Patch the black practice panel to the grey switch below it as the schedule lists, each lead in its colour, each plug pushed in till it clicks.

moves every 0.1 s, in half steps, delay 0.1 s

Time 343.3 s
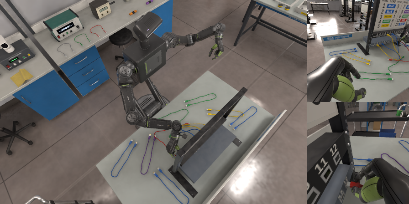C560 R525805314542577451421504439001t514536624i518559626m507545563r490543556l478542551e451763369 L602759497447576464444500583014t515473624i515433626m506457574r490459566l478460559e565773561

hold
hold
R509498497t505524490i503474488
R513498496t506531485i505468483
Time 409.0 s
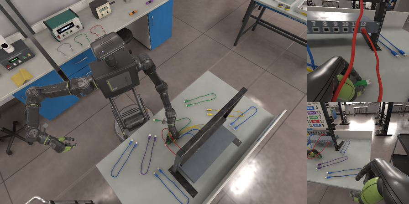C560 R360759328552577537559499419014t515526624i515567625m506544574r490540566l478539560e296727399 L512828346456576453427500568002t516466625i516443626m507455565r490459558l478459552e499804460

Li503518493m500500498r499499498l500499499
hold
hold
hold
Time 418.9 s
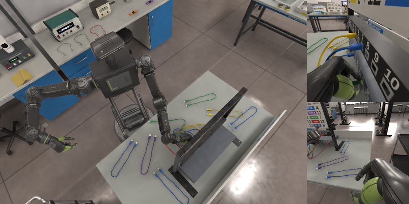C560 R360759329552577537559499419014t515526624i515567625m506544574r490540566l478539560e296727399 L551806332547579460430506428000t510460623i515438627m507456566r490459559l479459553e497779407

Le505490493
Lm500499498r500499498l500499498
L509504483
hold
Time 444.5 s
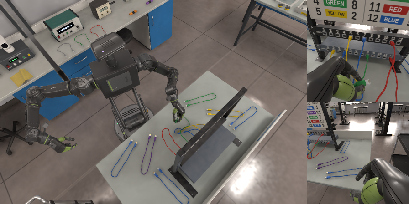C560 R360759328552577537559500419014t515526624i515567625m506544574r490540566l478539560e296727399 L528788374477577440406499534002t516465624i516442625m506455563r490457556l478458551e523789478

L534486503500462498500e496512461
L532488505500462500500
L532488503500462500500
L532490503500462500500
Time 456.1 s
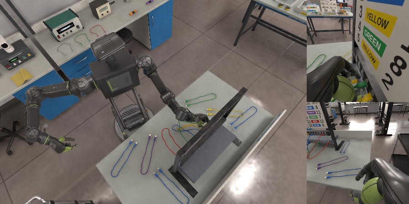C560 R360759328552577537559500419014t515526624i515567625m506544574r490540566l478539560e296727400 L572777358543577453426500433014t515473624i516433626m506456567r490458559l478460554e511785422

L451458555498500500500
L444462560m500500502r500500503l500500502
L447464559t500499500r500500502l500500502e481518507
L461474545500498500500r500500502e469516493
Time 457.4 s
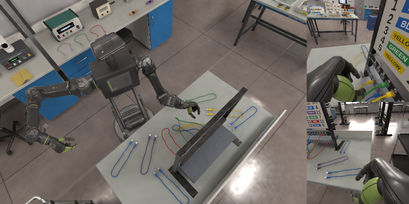C560 R360759328552577538559500419014t515526624i515567625m506544574r490540566l478539560e296727399 L558766373543576452426500433014t515474624i515432626m506457574r490460566l479461560e503791424

R510490500499496504500
R512488500499494506500
R514488500497492506500e507488481
R518486499497492508500e507482479
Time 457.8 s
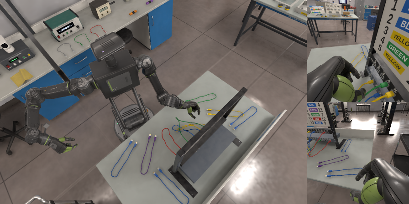C560 R363757327547579539563501422014t515526624i515567625m506544574r490540566l478539560e297726396 L558766373543576452426500433015t515474624i515432626m506456574r490460566l479461560e503791424

R522486499497490508500e508488477
R526484500497488508500e508494475
R529484498497488508500e510494471
R533484499497488508500e513492468
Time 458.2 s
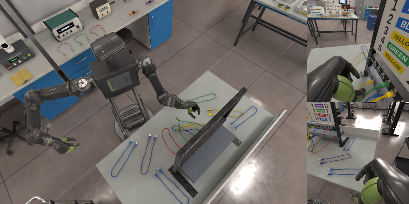C560 R368755326539583541569504427014t515526624i515567625m506544574r490540566l478539560e299724390 L558766373543576452426500433015t515474624i515432626m506456574r490460566l479461560e503790424

R534486501497486508500e513498468 L499500504
R536488501497486506500e515504466
R538488502495486503500e515510466
R538490504498486502500e517516466
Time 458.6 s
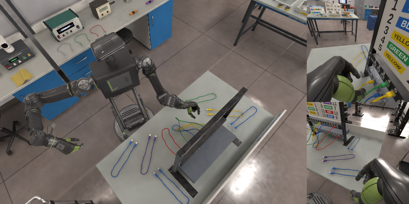C560 R375753326531585543576505435014t515526624i515567625m506544574r490540566l478539560e301724383 L557766373543577452426500433015t515474624i515432626m506456574r490460566l479461560e503791424

R536490503498488502500e515518466
R534494503498488500500e515522468
R532494505498490498500e514524472
R525496506501492496500e511522479
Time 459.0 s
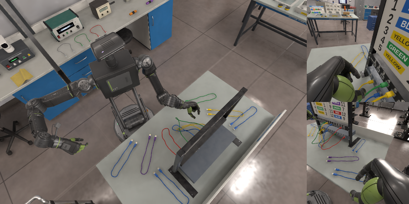C560 R382752326527586544581505442014t515526624i515567625m506544574r490540566l478539560e305729376 L557767373543577452426500433015t515474624i515432626m506456574r490460566l479461560e503791424

R519496505499494496500e513540482 Le502500498
R514498504499498494500e512550486 Le502498502
R508504503501500492500e512560490
R498504502503504490500e508566499
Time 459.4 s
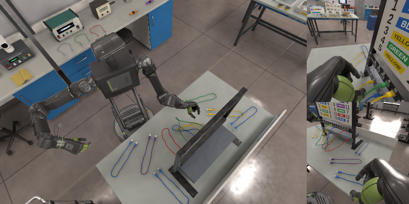C560 R385751327529584545583501444014t515526624i515567625m506544574r490540566l478539560e307737373 L557766373543576452426500433015t515474624i515432626m506456574r490460566l479461560e504791424

R488506502503506492500e505554505
R484504502503508492500e502546510
R479506503503510492500e502544514
R471508502503512494500e499540520
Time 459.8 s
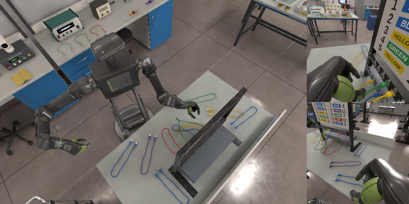C560 R382753326537581545579498439014t515526624i515567625m506544574r490540566l478539560e308748375 L557766373543576452426500433015t515474624i515432626m506456574r490460566l479461560e504791424

R467508503503512496500e496534524
R463510503503514496500e494530527
R461510504505514497500e494526527
R459510506504514499500e494524527
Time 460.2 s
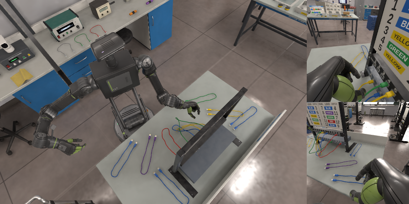C560 R374756326544578543572497431014t515526624i515567625m506544574r490540566l478539560e307755381 L557766373543576452426500433015t515474624i515432626m506456574r490460566l479461560e504791424

R461508506504514499500e494520527 L502498502
R463508506504514501500e494516527
R465506507502512500500e494512525
R467506507502512500500e494510523
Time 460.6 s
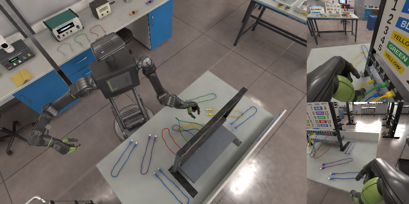C560 R366758327550577540564498424014t515526624i515567625m506544574r490540566l478539560e306759387 L557766373543576452426500433015t515474624i515432626m506456574r490460566l479461560e504791424

R471504508502510500500e495506519
R477502507502508502500e496504516
R483502506502506502500e497500510
R491500505
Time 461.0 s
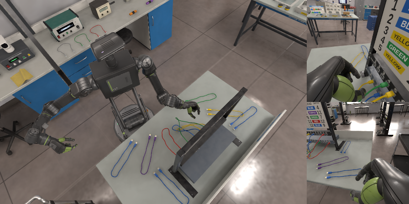C560 R360759327552577538559500419014t515526624i515567625m506544574r490540566l478539560e305761391 L557766373543576452426500433015t515474624i515432626m506456574r490460566l479461560e504791424

hold
R499498504500500500500
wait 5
R501496504
hold
hold
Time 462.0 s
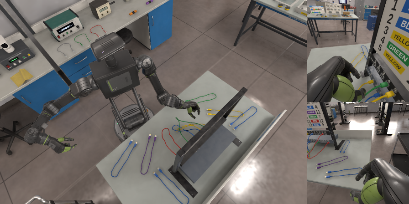C560 R360759328552577538559500419014t515526624i515567625m506544574r490540566l478539560e305761391 L557766373543576452426500433015t515474624i515432626m506456574r490460566l479461560e504791424

hold
L501504508500506500500
L504508515500512500500
L506516525500522500500
L507526533500530500500
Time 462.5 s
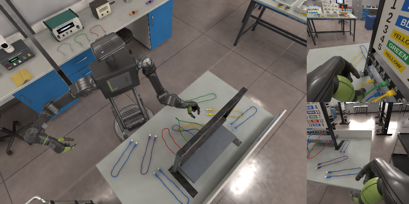C560 R360759328552577538559500419014t515526624i515567625m506544574r490540566l478539560e305761391 L558768375540577450422500438015t515474624i515432626m506456574r490460566l479461560e504793429

L508530538500534500500
L508530538500536500500
L508530538500538500500
L508530540500538500500
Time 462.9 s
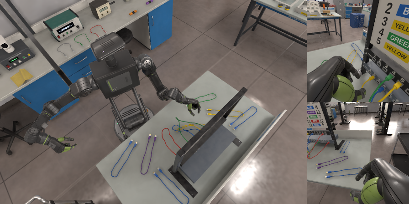C560 R360759328552577538559500419014t515526624i515567625m506544574r490540566l478539560e305761391 L559774382526577441408500460015t515474624i515432626m506456574r490460566l479461560e503800444

L510530540500536500500
L510530538500536500500
L508528538500538500500
L508524538500538500500
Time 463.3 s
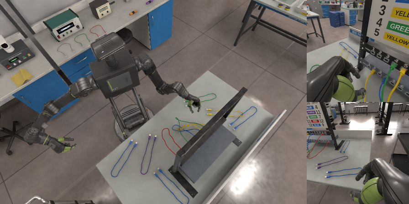C560 R360759328552577538559500419014t515526624i515567625m506544574r490540566l478539560e305761391 L560781390508577436401500487015t515474624i515432626m506456574r490460566l479461560e502803460

L511520536500538500500
L511516536500538502500
L509512536500536502500
L509512536500536500500
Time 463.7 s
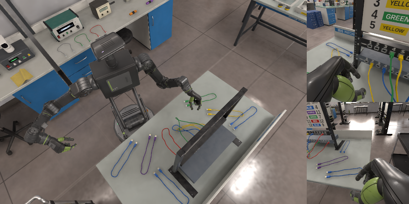C560 R360759328552577538559500419014t515526624i515567625m506544574r490540566l478539560e305761391 L561785397490577437401500516015t515474624i515432626m506456574r490460566l479461560e504802473

L509512534500538500500
L509512534500538500500
L509512534500538500500
L509512534500536500500
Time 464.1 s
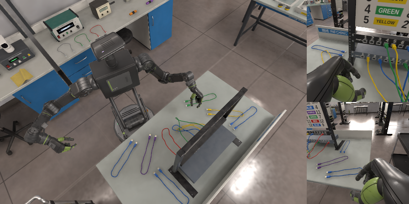C560 R360759328552577538559500419014t515526624i515567625m506544574r490540566l478539560e305761391 L562788405473577442409500543015t515474624i515432626m506456574r490460566l479461560e508798482

L509514534500536502500
L509518534502538502500
L509522534502538500500
L509524536500538500500
